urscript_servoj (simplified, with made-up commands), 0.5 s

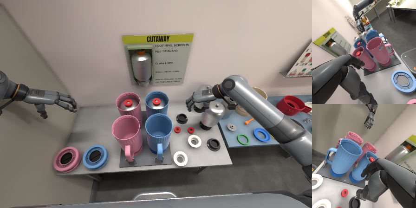R joints 14 54 -20 108 85 -68 -46, 510 -228 309, 0 6 -100, 30 95 6, 37, tips 17 19 124, 26 73 125, 6 74 125, -13 40 67. L joints 4 57 10 101 92 -90 -60, 479 407 378, 1 0 -100, -32 95 0, 96, tips 17 13 122, 29 -106 123, 6 -107 125, -18 -107 121. Torso joints 802. Base. Camera 125 -4 869, 61 -3 -79, -5 -100 0
right: servoj([0.2387, 0.9468, -0.3406, 1.8803, 1.4896, -1.1931, -0.8102])
right: rq_move(156)
right: set_thumb([0.017, 0.019, 0.124])
right: set_index([0.026, 0.073, 0.125])
right: set_middle([0.006, 0.074, 0.125])
right: set_ring([-0.013, 0.040, 0.067])
left: servoj([0.0660, 0.9934, 0.1720, 1.7704, 1.6044, -1.5790, -1.0548])
left: rq_move(0)
left: set_thumb([0.017, 0.013, 0.122])
left: set_index([0.029, -0.106, 0.123])
left: set_middle([0.006, -0.107, 0.125])
left: set_ring([-0.018, -0.107, 0.121])
set_torso([0.802])
set_base([0.000, 0.000, 0.0000])

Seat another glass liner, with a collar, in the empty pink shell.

right: servoj([0.2300, 0.9782, -0.2632, 1.6618, 1.4422, -1.1082, -0.7556])
right: rq_move(180)
right: set_thumb([0.017, 0.021, 0.123])
right: set_index([0.026, 0.073, 0.124])
right: set_middle([0.006, 0.072, 0.125])
right: set_ring([-0.013, 0.041, 0.067])
set_base([0.000, 0.000, -0.0001])
